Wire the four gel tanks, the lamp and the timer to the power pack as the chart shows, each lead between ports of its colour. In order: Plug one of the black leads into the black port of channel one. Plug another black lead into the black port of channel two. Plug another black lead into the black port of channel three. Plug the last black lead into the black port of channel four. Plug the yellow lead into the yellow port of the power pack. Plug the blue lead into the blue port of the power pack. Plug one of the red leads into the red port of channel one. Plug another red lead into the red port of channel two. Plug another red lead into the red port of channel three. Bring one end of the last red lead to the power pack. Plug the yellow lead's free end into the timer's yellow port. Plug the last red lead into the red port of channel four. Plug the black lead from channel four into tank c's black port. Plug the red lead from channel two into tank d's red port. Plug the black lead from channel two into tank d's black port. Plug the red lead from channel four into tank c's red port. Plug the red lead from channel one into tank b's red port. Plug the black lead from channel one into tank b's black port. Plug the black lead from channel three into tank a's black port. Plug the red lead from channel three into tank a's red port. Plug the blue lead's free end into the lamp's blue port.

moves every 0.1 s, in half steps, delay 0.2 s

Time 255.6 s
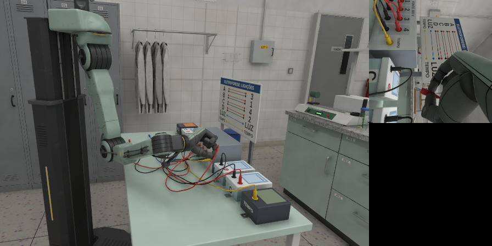C514 R541589490590543511505464593000t523545628i526568630m508554576r486551568e430597508

R534518529475460484500
R534518529477462484500
R534516529479464483500
R528520523483470486500
R519530517486480491500
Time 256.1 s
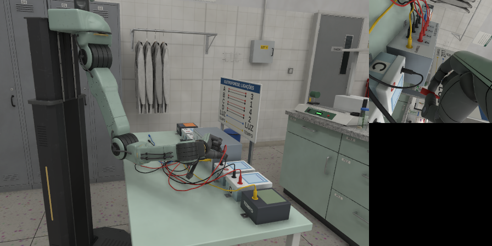C514 R551594499588531537465489593000t523545628i526568630m508554576r486551568e446589500

R510528511491490496500
R503512505496496499500
R500502500t501514493r500501499
Rt501509496i501490495m500501499
Rt500507497i500493497
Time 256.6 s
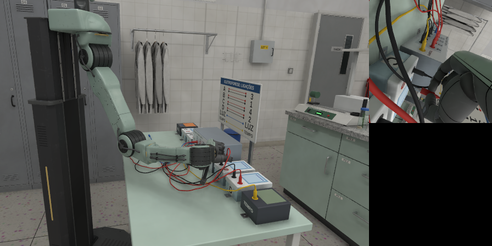C514 R553599502585530544455497589000t523545628i526568630m508554576r486552568e450586499

R500506498t501507497
R503516497502500499500
R503522497m500499501
R500520498
R500514500
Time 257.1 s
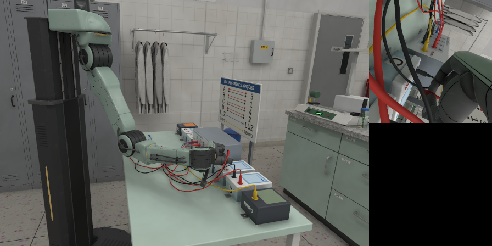C514 R554602501585529544455496589000t522544628i524568631m508554575r486552567e450586499

R500510500
R500510500
R500508500
R500508500
R500510500i502492496
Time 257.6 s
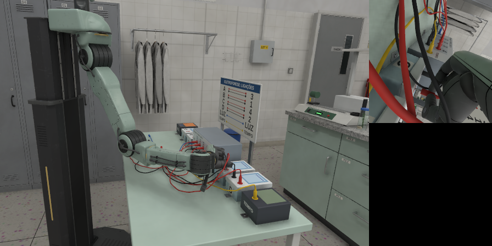C514 R554605501585529544455496589000t522544628i524568631m508554576r486552567e450586499

R500508498t502510496i502490495
R500506498t502511495i502489494
Rt502513494i502487493
Rt502514493i503486492
Rt502516492i503484491
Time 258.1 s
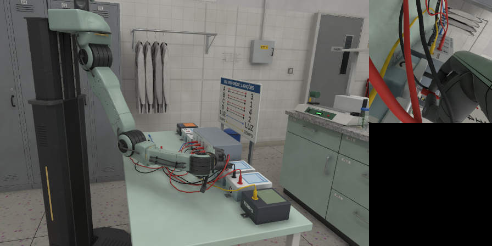C514 R554606501585529544455496589000t522545628i524568631m508554576r486552567e450586498

R502506500
R502512499
R501516496t503515491
R501516496
R503520497
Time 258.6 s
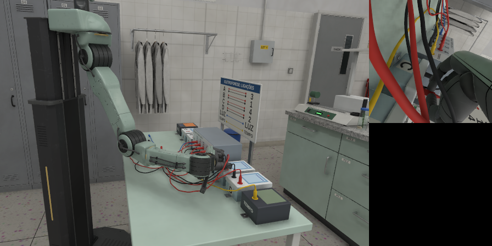C514 R554607501585529544455496589000t521546628i527569632m508554576r486552567e450586499

R503522497
R503522497
R503516497
R503514497
R503516497
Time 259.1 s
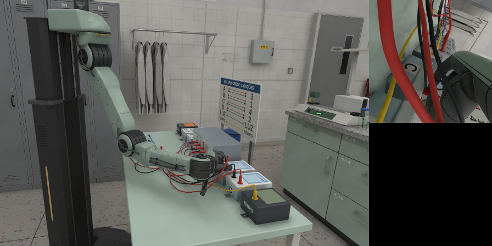C514 R554609501585529544455496589000t520546628i527569632m508554576r486552567e451586498

hold
R503518497
R503514497
R502508499
R502504499
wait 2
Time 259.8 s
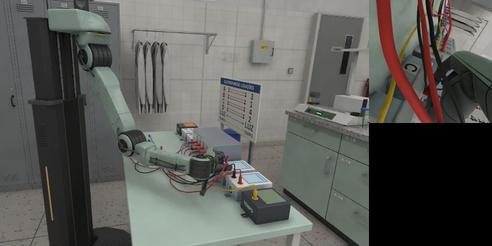C514 R554609501585529544455496589000t520546628i527569632m508554576r486552567e450586498

R500502500t504515492
R499502504t504509495i500487492m500500503r500498503
R499502504t502499499i498498496m500500507r500498506
R498500501t502492500i498506499m500497510r500496509
R491498496t502491501i498509500m500499509r500499507
R480494489t502492501i498509501m500500507r500499507
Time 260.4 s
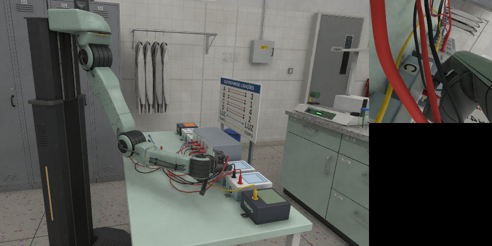C514 R553608501585529544455496589000t521543628i525569630m508553583r487549573e450586499

R471486485t500497500i498506500
R465480482i499501500
R467478484i500499500
R472482487i500498500
R485490492
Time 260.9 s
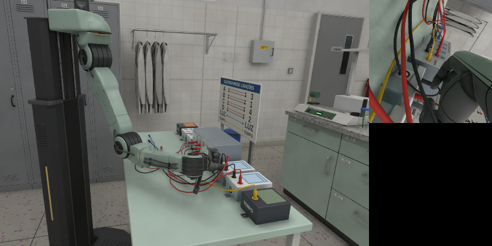C514 R545604497585529543456496590010t522536628i523578631m508552590r487548580e445589499

hold
hold
hold
R500500500
B497500500
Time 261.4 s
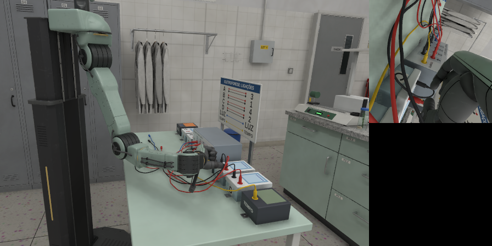C514 R543603496585529544455496589009t522536628i523577630m508552590r487548580e444589499

B488500500
B476500500
B465500501
B456500502
B450500502
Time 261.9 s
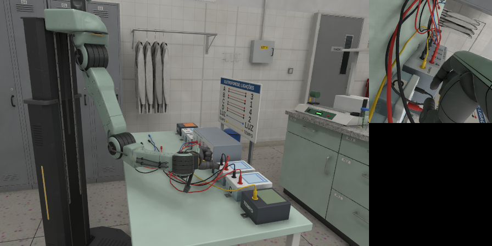C514 R537604497585529544456496590009t522536628i523577630m508552590r487548580e439589499

B447500501
B447500501
B451500500
B457500500
B467500500
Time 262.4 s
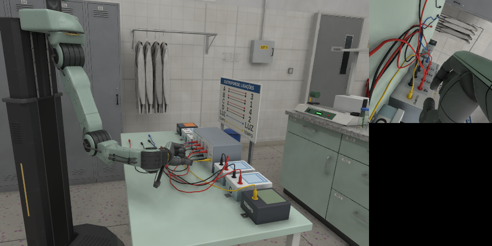C514 R506603503585529544456496589009t522536628i523577630m508552590r487548580e406589506

B478500500
R504504499500500500500 B491500500
hold
hold
hold
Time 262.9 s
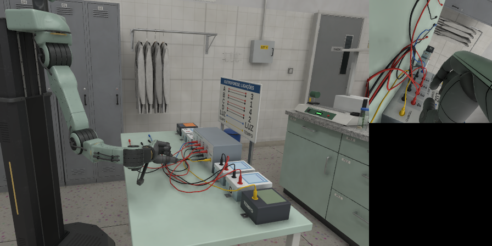C514 R496603506585529544455497589009t522536628i523577630m508552590r487548580e396589508

hold
hold
hold
R502500500
hold
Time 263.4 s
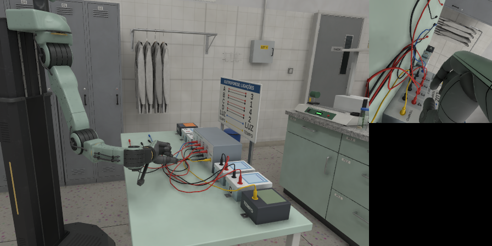C514 R496603505585529544456496590009t522536628i523577630m508552590r487548580e396589508

hold
R500480516504506511500
R502462537507512524500
R498458553508516535500
R496460563511520540500
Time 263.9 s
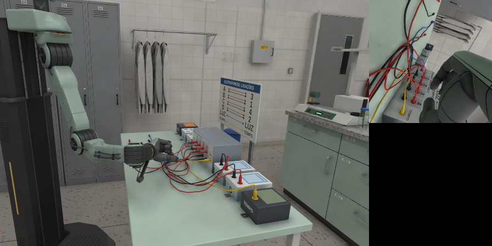C514 R496599509584536540460490591009t522536628i523577630m508552590r487548580e395591510

R494466570515522542500
R493472572514524544500
R493480572514526544500
R492484572515526542500
R490486571515526542500
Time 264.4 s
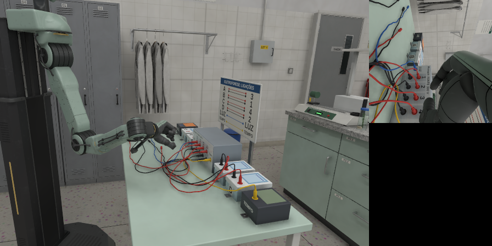C514 R494592527570565528491469595009t522536628i523577630m508552590r487548580e392595520

R490488571517528543500
R489490573517530541500
R487492573515530540500
R485494573515530540500
R487496573515530540500
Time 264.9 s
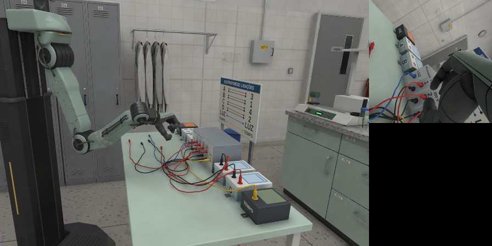C514 R490590548546586522532461586009t522536628i523577630m508552590r487548580e389597529

R487502575515530540500
R485508573516532539500
R483518572516534539500
R481530572514534538500
R480550569512532538500
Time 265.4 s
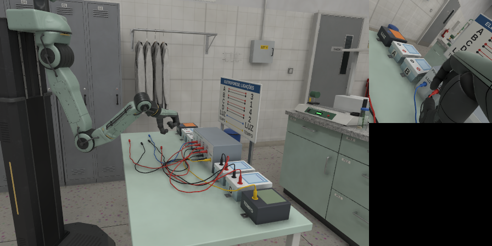C514 R485592568517595526570470565009t522536628i523577630m508552590r487548580e388598537

R481570565512532538500
R483584558508528535500
R483588545506524528500
R485578531503518521500
R489560520501512515500
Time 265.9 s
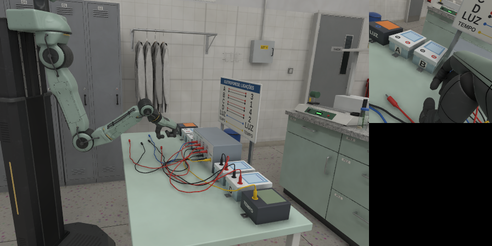C514 R479612585492594532592494539009t522536628i523577630m508552590r487548580e381600542

R493534511501506506500
hold
R500500500
hold
R500502502500502500500
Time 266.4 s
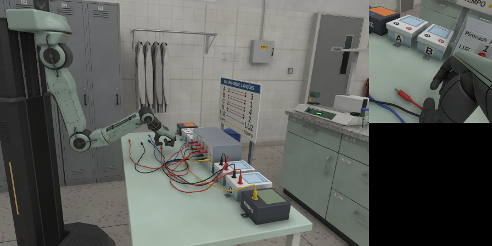C514 R477620588487593534594500534009t522536628i523577630m508552590r487548580e378600543

R493510513500508502500
R488520526500516502500
R482526535500524500500
R477526538500526500500
R480524532500522498500
R486522525501516496500
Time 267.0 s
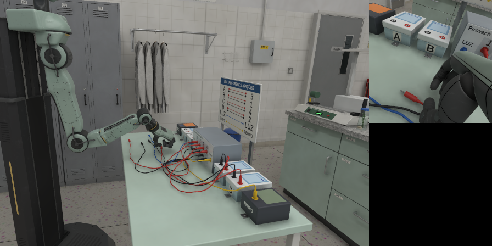C514 R474625595491593535598502520009t522536628i523577630m508552590r487548580e371601543

R492522515
R498518508
R500510502
hold
hold
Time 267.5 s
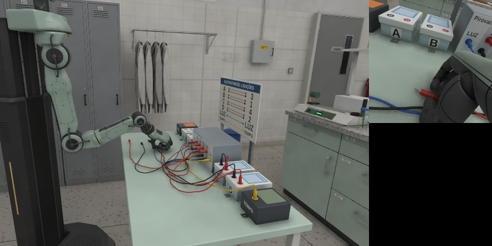C514 R472630600496593536599500511009t522536628i523577630m508552590r487548580e367602543

Rt500500501
hold
Rt500501501i501497500
Rt500504500i501495500
hold
Ri500495500
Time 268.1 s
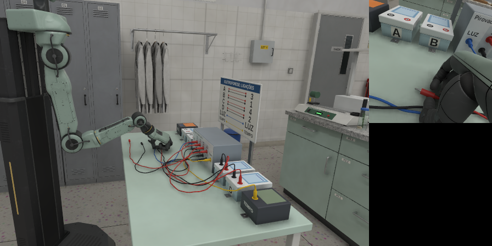C514 R472630599496593536599500511007t523538629i524574631m508552590r487548580e367602543

Rt499502500i500495500
Ri500495500
Rt499503500i500495500
Rt499504500i500498500
Rt499501499i500498499
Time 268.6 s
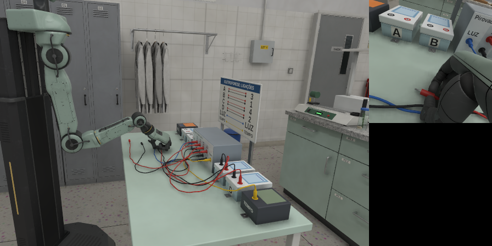C514 R471630600496593536599500511001t523540629i524568631m508552590r487548580e367602543

Rt500504499i501496498m500500497r500500497
Rt500504498m500499496r500500496
Ri501496498
Rm500500496r500500496
Rm500500496
